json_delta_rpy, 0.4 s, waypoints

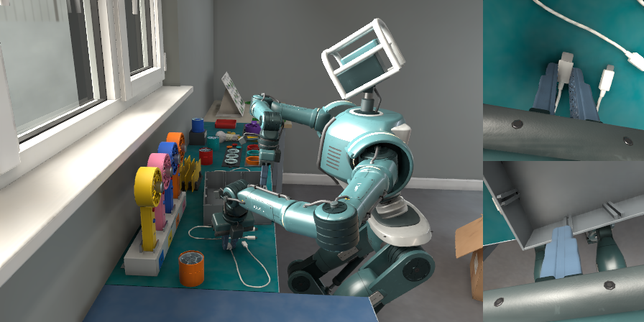R 338 -22 126, 7 0 -100, -2 -100 0, 0. L 443 203 18, 12 -33 -94, -93 -36 1, 15. Base. Camera 402 1183 631, 1 -94 -34, -100 -2 2

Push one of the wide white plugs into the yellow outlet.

{"right": {"position": {"x": 0.0, "y": -0.1, "z": 0.0}}, "left": {"position": {"x": 38.0, "y": -4.6, "z": 13.3}, "rotation": {"roll": 2.3, "pitch": 0.8, "yaw": 20.4}, "grip": 0.00}}
